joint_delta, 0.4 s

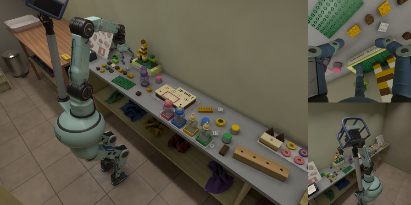R joints -22 6 105 -8 55 -3, 419 152 161, 11 0 -99, 87 48 10, 70, tips 0 -43 146, 37 21 146, -37 22 146. Torso joints 215. Base. Camera -323 -1113 1001, 46 58 -67, 76 -65 -5

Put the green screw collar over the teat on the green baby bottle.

R432602395533488185501t500501500i500500500m500500500 B500500500
